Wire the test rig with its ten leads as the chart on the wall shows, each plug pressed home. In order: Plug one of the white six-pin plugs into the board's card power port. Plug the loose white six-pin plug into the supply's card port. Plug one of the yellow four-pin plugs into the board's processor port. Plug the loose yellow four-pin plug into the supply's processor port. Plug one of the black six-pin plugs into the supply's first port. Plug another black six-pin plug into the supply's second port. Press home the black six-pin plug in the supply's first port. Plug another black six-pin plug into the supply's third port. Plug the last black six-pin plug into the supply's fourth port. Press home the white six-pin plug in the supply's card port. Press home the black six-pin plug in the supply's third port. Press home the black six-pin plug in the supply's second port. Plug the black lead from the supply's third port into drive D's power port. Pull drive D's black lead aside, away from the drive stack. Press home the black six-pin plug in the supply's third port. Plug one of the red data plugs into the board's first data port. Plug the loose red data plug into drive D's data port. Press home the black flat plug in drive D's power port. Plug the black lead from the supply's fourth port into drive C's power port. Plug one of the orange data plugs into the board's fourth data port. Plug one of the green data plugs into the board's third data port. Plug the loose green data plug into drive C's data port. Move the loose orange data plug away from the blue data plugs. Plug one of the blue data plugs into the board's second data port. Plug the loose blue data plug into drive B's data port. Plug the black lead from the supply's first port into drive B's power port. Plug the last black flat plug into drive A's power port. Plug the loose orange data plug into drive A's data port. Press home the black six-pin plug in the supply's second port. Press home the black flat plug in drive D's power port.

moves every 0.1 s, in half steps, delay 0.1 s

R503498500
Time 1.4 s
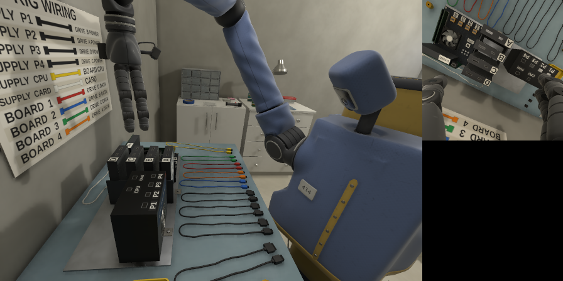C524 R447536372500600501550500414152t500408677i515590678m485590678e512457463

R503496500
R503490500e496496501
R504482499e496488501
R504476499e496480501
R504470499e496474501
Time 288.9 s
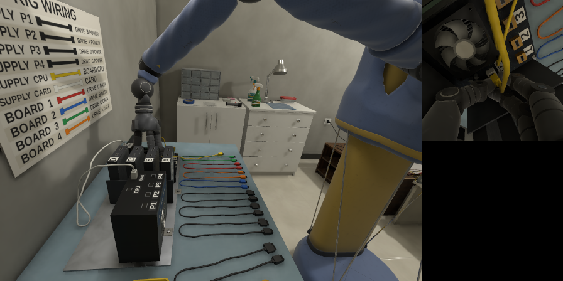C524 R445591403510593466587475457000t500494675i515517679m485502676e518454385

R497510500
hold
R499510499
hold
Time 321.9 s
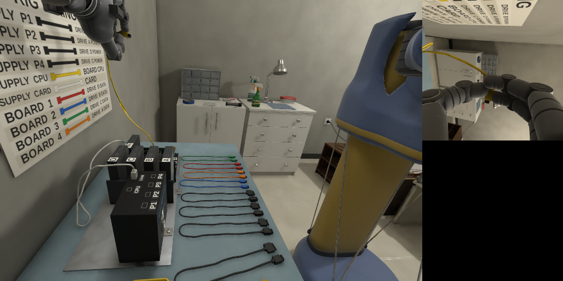C524 R434488397491518598498402518000t500482658i515495656m485509662e565472294

hold
hold
hold
hold
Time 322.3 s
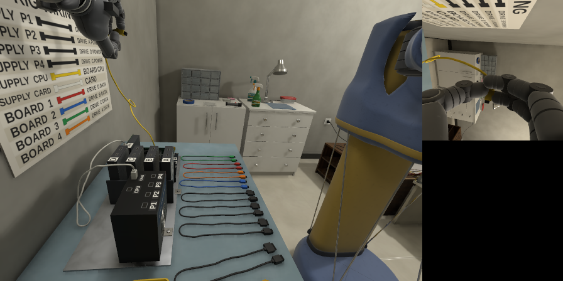C524 R433488397491517598499402517000t500482658i515495656m485509662e565472294

R500498506
hold
hold
hold
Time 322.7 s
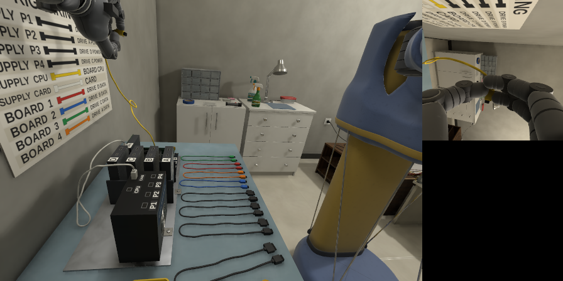C524 R433488397491517598499402517000t500482658i515495656m485509662e564472295

hold
hold
R490540498498500510500
R476582493497500520500
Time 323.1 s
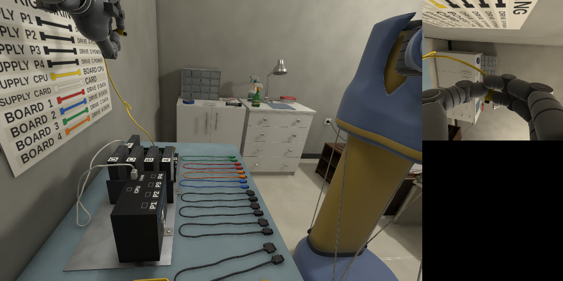C524 R433489397490517598500402517000t500482658i515495656m485509662e564472295

R472598488498500524500
R473596484498500527500e477540514
R482592473497500528500
R488586459495500530500
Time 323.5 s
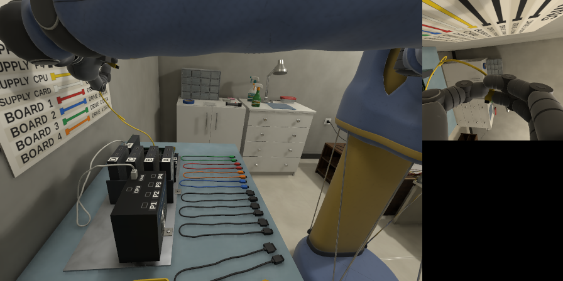C524 R426510394488516598518403519000t500482658i515495656m485509662e561480297

R496578442498500533500
R502570431500500534500
R511564422498500535500
R518558421498502535500
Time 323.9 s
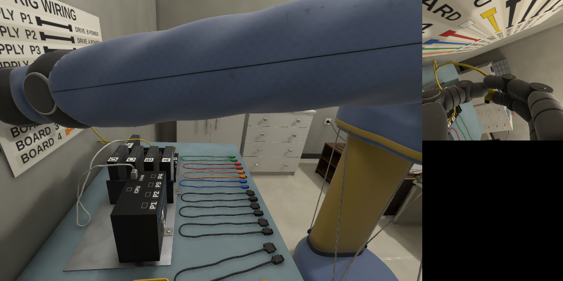C524 R425527380484514598541411519000t500482658i515495656m485509662e562488296

R526550418502504534500
R535546418507506533500
R542544420512508533500
R548542423514510531500
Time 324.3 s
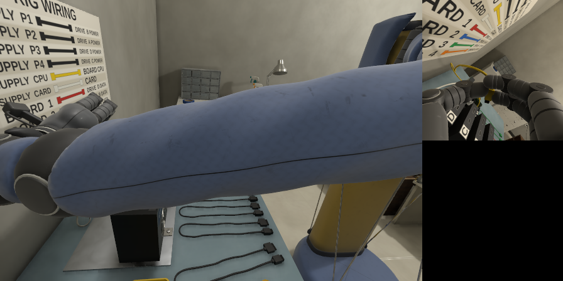C524 R431539362484506599563424515000t500482658i515495656m485509662e568498292

R550538434514512531500
R550534445512512533500
R546530458505508534500
R541524471498504535500
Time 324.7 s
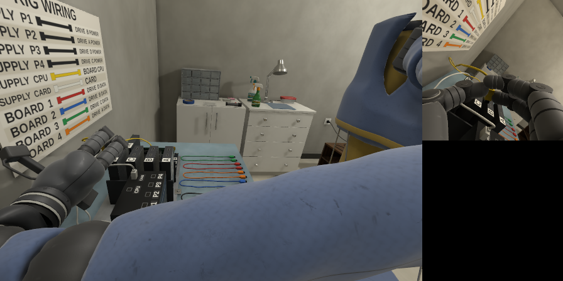C524 R442548347491494599581441504000t500483658i515495656m485509662e573515291

R540520481497502537500
R537522486497502537500
R533522491497502537500
R530524493497500534500
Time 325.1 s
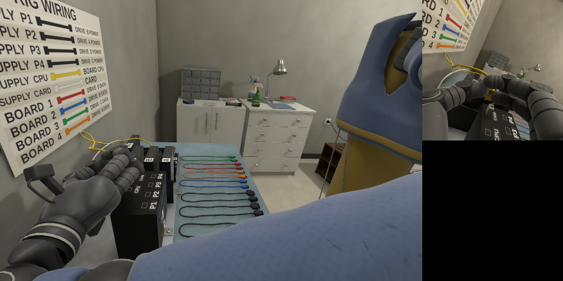C524 R450553343494494600594465504000t500483658i515495656m485509662e578518289

R531532498498500521500
R531536500
R520524503499502501500
R508506503
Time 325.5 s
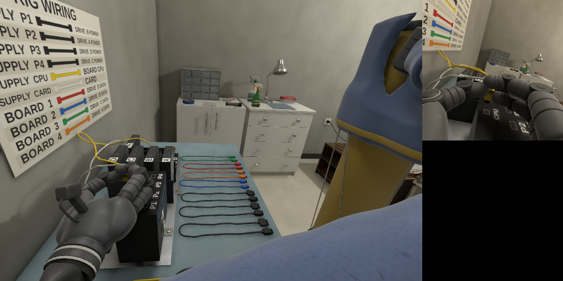C524 R456561342494494600597478505000t500483658i515495656m485509662e581521288

hold
hold
hold
hold
R503494500
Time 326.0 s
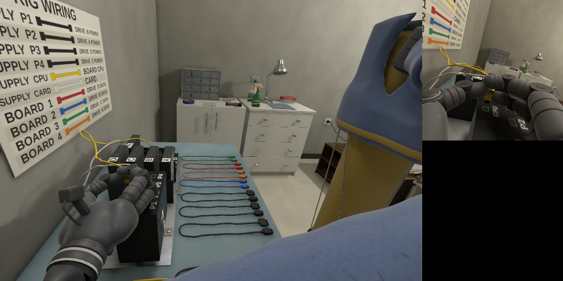C524 R456561342495495600598478504000t500483658i515495656m485509662e581521288

hold
hold
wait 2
R503504500506498500500e490544521
R504510496510498499500e494558525
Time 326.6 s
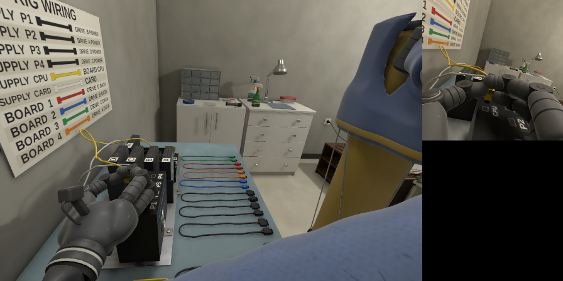C524 R456561341495495600598478504000t500483658i515495656m485509662e581521288

Re493544521
R503500500503500500500
hold
hold
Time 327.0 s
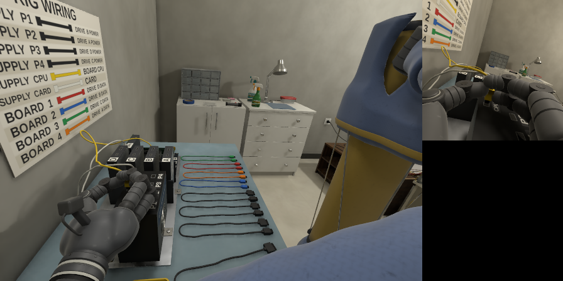C524 R456563340494490599597477504000t500483658i515495656m485509662e582528289

hold
hold
R503498503501496501500
R504502501503494503500
R506502500
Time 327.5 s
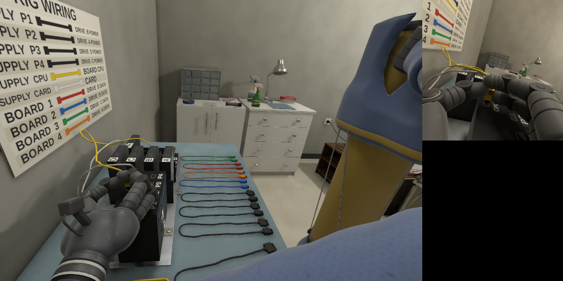C524 R456563341493490599597478505000t500483658i515495656m485509662e582528289

R503502503500498503500
R501502504
R501502504500500500500
R501502504
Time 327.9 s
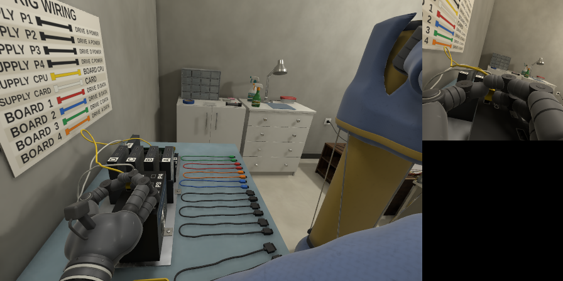C524 R456564340491489599598479507000t500483658i515495656m485509662e583529289

R500502503
R501502501
hold
hold
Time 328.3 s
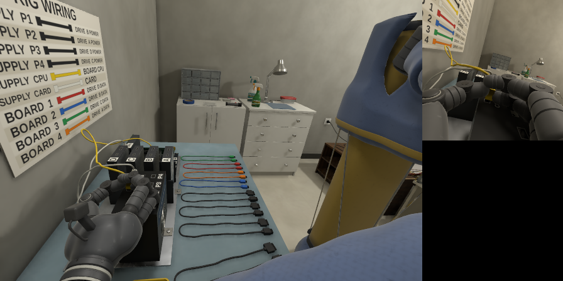C524 R456565340491489599598479506000t500483658i515496656m485510662e583530290

hold
hold
R500502503
hold
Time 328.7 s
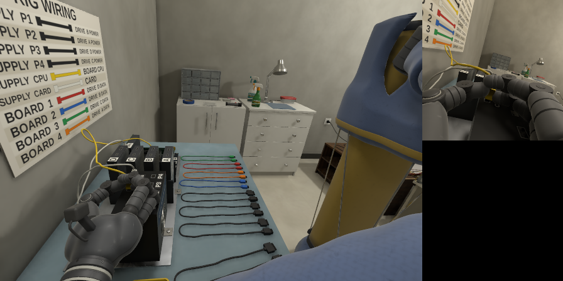C524 R456565340491489599598479506000t500483658i515496656m485510662e583530290

R500504503
Rt500512493m500483491
hold
R501504501
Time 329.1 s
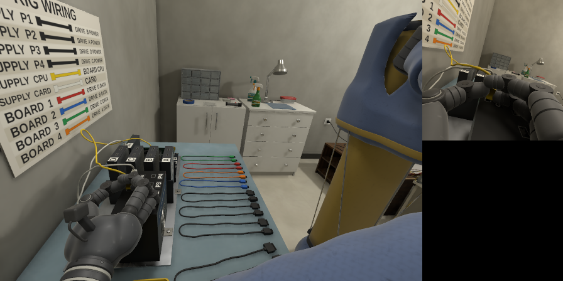C524 R456565340491489599598479506000t500484658i515496656m485510663e583530290

hold
Rt500512493m500481490
hold
Rt500509495i500498498m500485492
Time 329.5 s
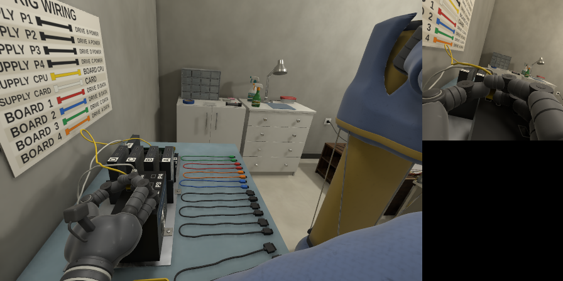C524 R456565340491489599597479507000t500484658i515496656m485511663e582530290

R503500503t500503498i500499499m500495497
R503498503t500499500i500501500m500501500
Rt500498500i500502500m500502500
R501496501t500496500i500503500m500503500
R504494490t500495499i500504500m500504499
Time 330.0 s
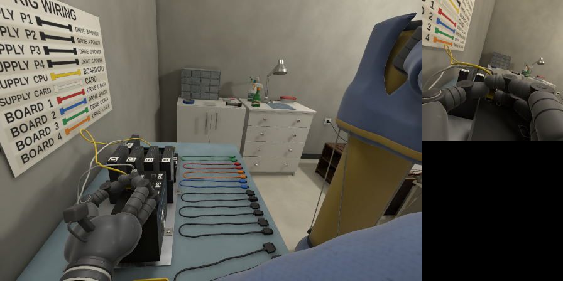C524 R456565340491490599597478507000t500483658i515497657m485512664e583530290

R506490477t500489500i500519502m500513497
R506484469t500490500i500523503m500516496
R506472466t500495501i500520503m500509498
R508456462t500500501i500512502m500502500
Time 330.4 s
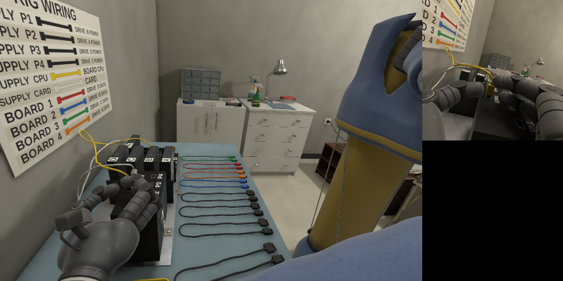C524 R456564336491489599598479506023t500473658i515513658m485523661e583530289

R508448462t500502500
R505464476
R503484494m500499500
hold
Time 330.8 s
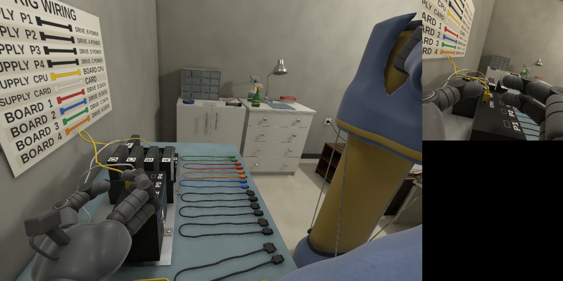C524 R457556328491489599598479507029t500473658i515524660m485526661e585527287

hold
Rt500500501
Rt500493508i500508507m500507507
Rt500474518i500528517m500528517
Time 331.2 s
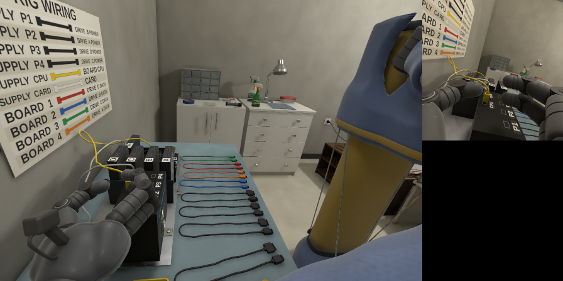C524 R457556328491489599598479506029t500473659i515525660m485525660e585527287

Rt500456519i500550518m500550518
Rt500450510i500554509m500554509
hold
Rt500478496i500517497m500517497
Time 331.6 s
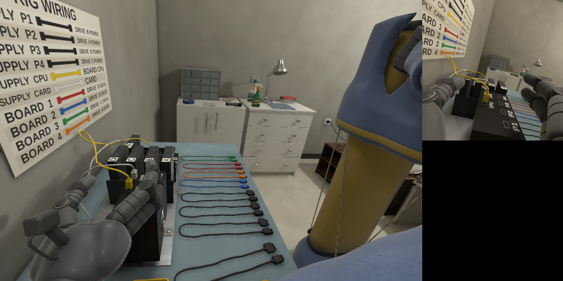C524 R457556328491489599598479506121t500430680i515573680m485574681e585527287

Rt500490497i500506499
hold
R503496503497500500500t500504500i500495500m500496500
R503492503484504498500t500513500i500487500m500488500
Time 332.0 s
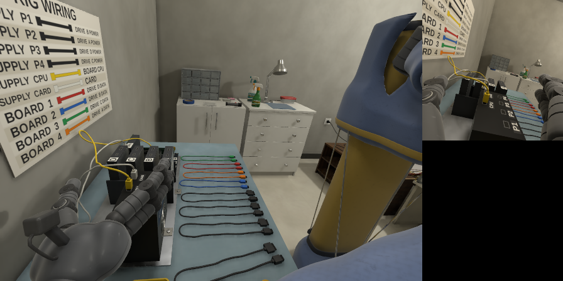C524 R457556328491489599598479506152t500408677i515591678m485590678e585527287

R504488504470506498500m500488500
R504484507463508500500t500509499i500489499m500489499
R504484507462508501500t500506500i500489500m500489500
R503486506463508500500t500506500i500488500m500489500
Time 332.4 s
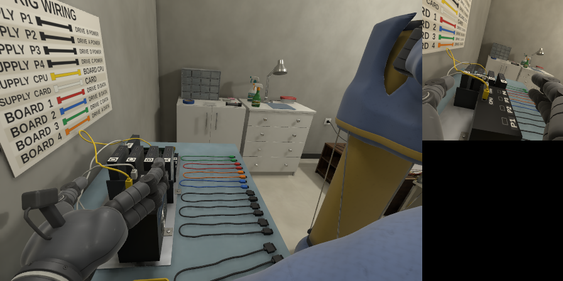C524 R458555329495506600598479506132t500422677i515577678m485576678e582511284

R503486506462510498500t500506500i500488500m500488500
R504486507463510500500t500507500i500488500m500489500
R504486507465508498500t500507500i500488500m500488500
R506486506466506500500t500508500i500488500m500488500
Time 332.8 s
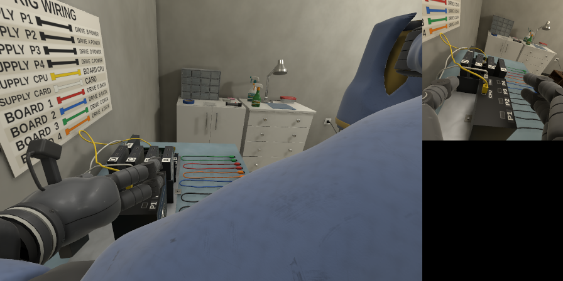C524 R458554329502533594598480505109t500430677i515561678m485562678e575484286

R504486507466508500500t500509500i500488500m500488500
R504488507467508498500t500509500i500488500m500488500
R503488509469508500500t500509500i500488500m500488500
R504488507469506500500t500509500i500488500m500488500
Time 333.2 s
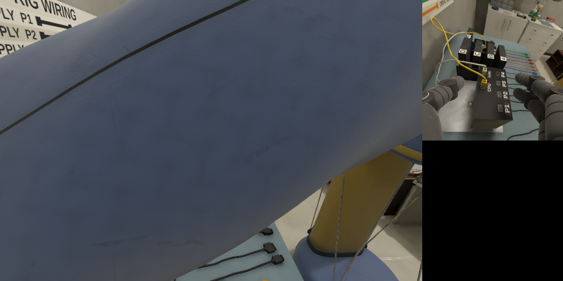C524 R459552330507555584598481505084t500440677i515547678m485547678e567458295

R504490507470506498500t500510500i500488500m500488500
R504490507473508498500t500511500i500488500m500488500e451448573
R504490507473508498500t500512500i500495500m500495500
R504490507472506500500t500512500i500495500m500495500
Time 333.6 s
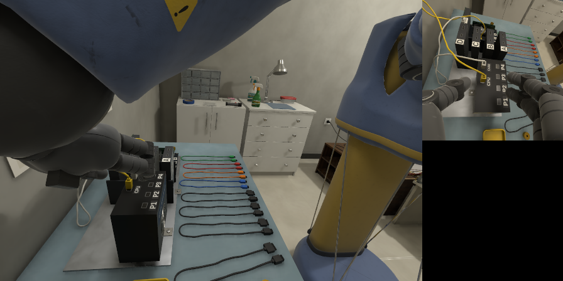C524 R459551331511571569598481504057t500452677i515532678m485533678e559439309

R504488507472506500500t500512500e467444575
R504488507473506498500t500501500i500498500m500498500e472452572
R506490509473508498500t500506498i500494498m500494498e472456577
R504492507472508500500t500505500i500499500m500499500e469458586
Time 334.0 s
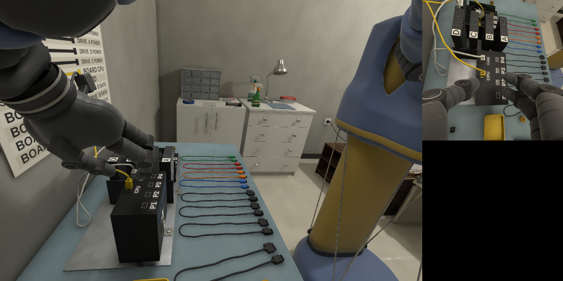C524 R459550331514583553598481503040t500465677i515528678m485528678e553423327

R503492509469508500500t500507498i500496499m500496499e469462589
R503490509469508500500t500513497i500492498m500491498e471466590
R506490509470508498500t500501500i500501500m500501500e471474590
R504490507469508500500i500505501m500505501e471478593
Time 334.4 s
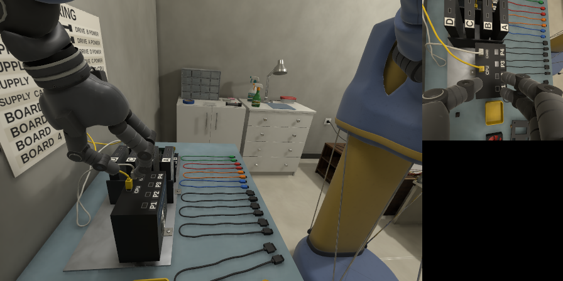C524 R460549332517593533598481501027t500473675i515522677m485523677e548411346

R503492509469508500500t500495502e472484594
R504490510469510500500e473488596
R504492510466510500500e476492593
R503492509469510500500e479498576
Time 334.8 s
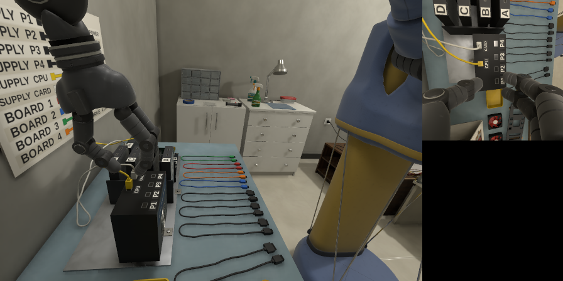C524 R460548333519598511598481499033t500471676i515527678m485527678e545404367

R503494509472510500500e487502544
R501494507473510501500e491506520
R501496510470512501500e489512511
R500494511467514501500e483518514
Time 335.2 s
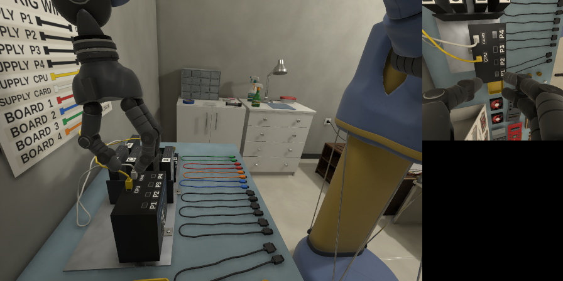C524 R460548334519598489598481496034t500471676i515527678m485527678e544400377

R498496513466518500500e477524517
R497498511467522501500e476528515
R490502510477526503500e480526505
R486508505490530501500e485524490
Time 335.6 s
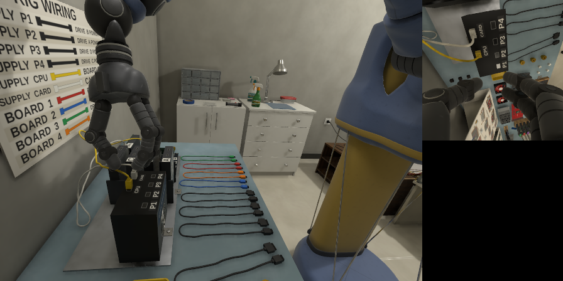C524 R459547334514592465597480487034t500471676i515527678m485527678e543401378

R482512501506530497500e489528455
R479514501517530495500e494538425
R479514498523528492500e494546416
R480514497523526492500e491550428
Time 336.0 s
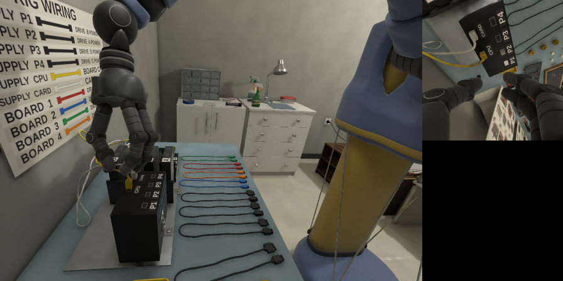C524 R455550335507593464592480466034t500471676i515527678m485528678e544404368

R487506501514516495500e488538459
hold
hold
hold
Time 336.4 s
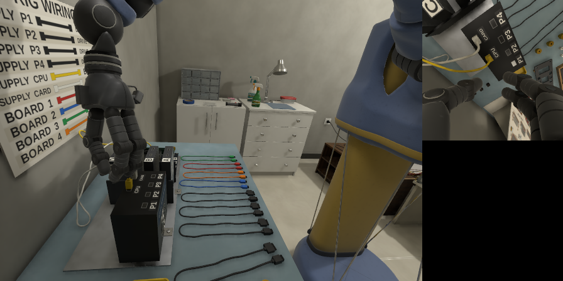C524 R452553335508596474586480452034t500471676i515527678m485528678e544409358

R503496500
hold
R501498499
hold
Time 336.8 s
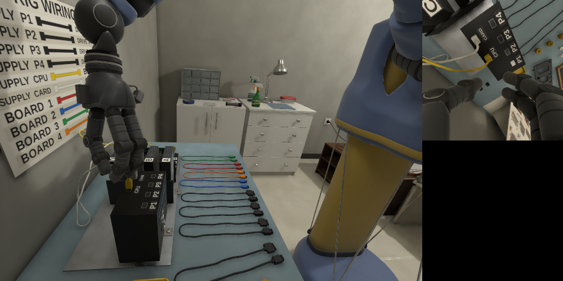C524 R452552334508596474586480453034t500471676i515527678m485528678e544409358

hold
R503496503
hold
hold
R507514513t500504500i500496500m500496500
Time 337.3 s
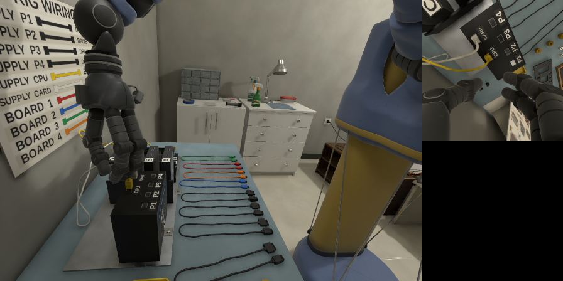C524 R452553334508596474586480453034t500471676i515527678m485528678e544409358

R511528523
R511530526497500500500t500501500i500500501m500500501
R510524521t500506498i500496499m500496499
R510520519t500501500i500499500m500498500
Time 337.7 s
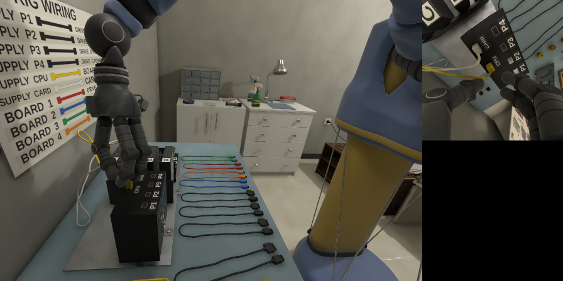C524 R453558338508596473586480453029t500474676i515525678m485525678e543411358

R507514513t500506499i500495499m500495499
R504508507t500511497i500491498m500491498
Rt500501500i500499500m500498500
R503496503t500495502i500503501m500503501
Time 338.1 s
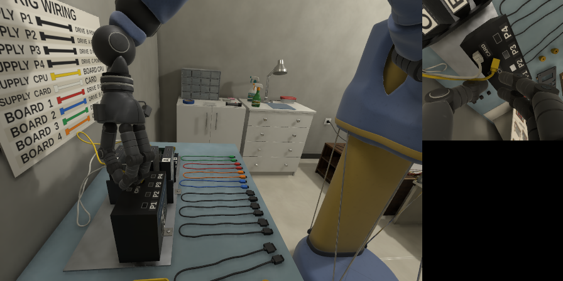C524 R454562340508596473586480453012t500483674i515518677m485518677e541412358

hold
R503496503i500503501
hold
R501496504t500499500
R503496506m500501500
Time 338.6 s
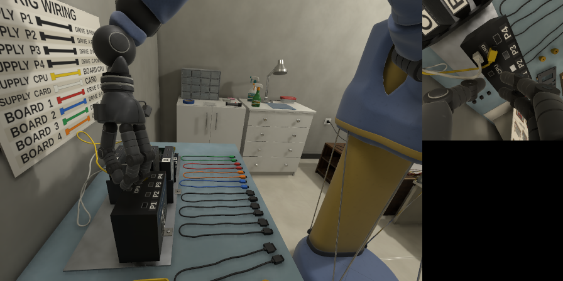C524 R454562340508596473586480453024t500476677i515522678m485522678e541412358

hold
hold
hold
R509482497496514504500t500502500i500499500m500499500e504500490
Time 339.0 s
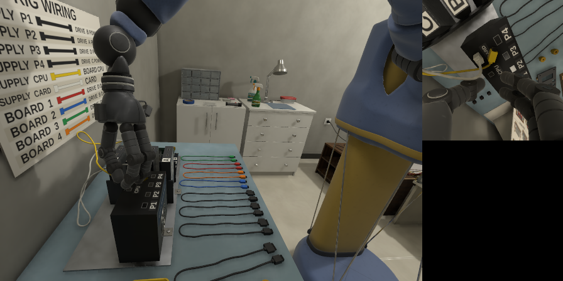C524 R454562340508596473586480453025t500476677i515522678m485523678e542412358

R516466496490526507500t500509497i500494498m500494498e521482479
R521464502489532511500t500502499i500498499m500498499e524472488
R525476509489532511500t500508497i500493498m500493498e520474497
R525490517489532511500t500498501i500500501m500500501e517486489
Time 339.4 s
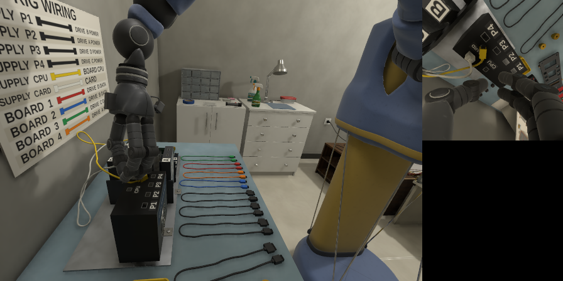C524 R457556340496594466577481439016t500480675i515519677m485520677e547406355

R524498524489532511500t500503500i500498500m500498500e516496473
R525504529490532510500t500496502i500503501m500503501e512498478
R522506531491532511500i500502501m500501501
R514514543491532514500
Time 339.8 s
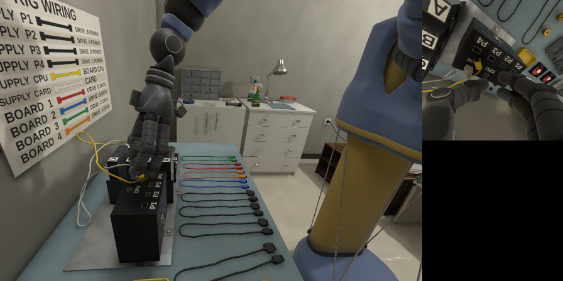C524 R462557344480590462561481423015t500481676i515518677m485519677e553402350

R505518545493530513500
R502512531496518507500
hold
R503498503
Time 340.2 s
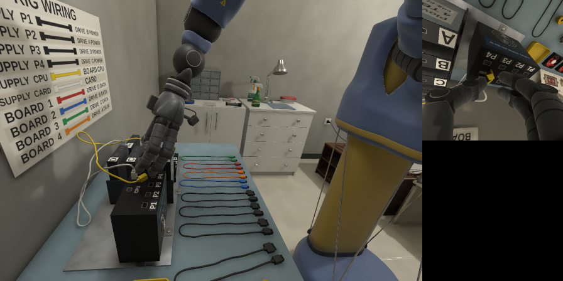C524 R462560352467587462549481415018t500479676i515520678m485519678e553400351

hold
R503498503
R501504501
R500514500
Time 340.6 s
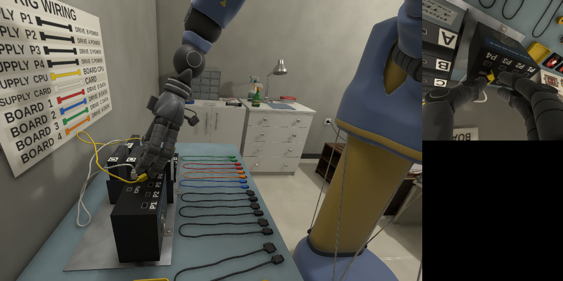C524 R462560351467587462549482415018t500479676i515520678m485519678e553401351

R500518500
R501516501
R501510499
R502504493
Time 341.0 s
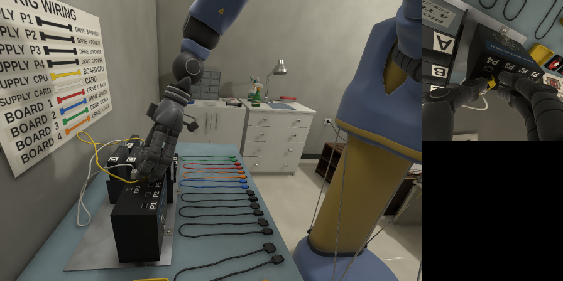C524 R462564351467587463549482415017t500480676i515520678m485519678e551403351

R503504489
R503504486t500499501
hold
hold
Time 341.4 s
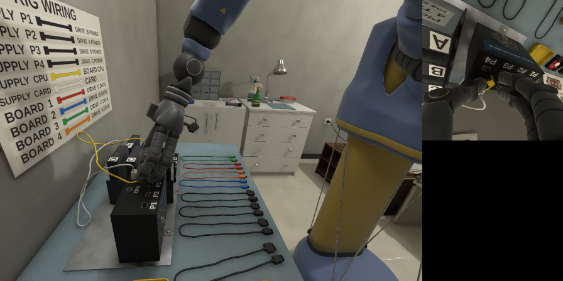C524 R462564350467587464549483414020t500477676i515520678m485519678e552403350

R499506493t500502501
Rt500503501
hold
R500500494t500503500
R501496499t500503500
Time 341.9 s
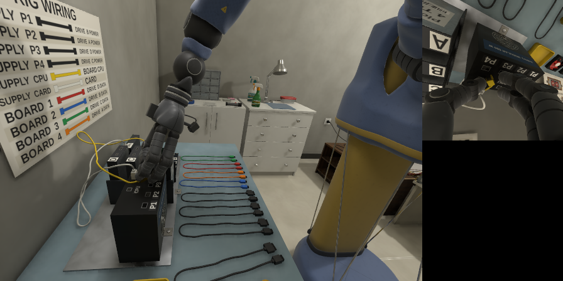C524 R462564350467587464548483414019t500477677i515520678m485519678e552403349

R500496497
R500494500
R501494499t500499500
R501496499
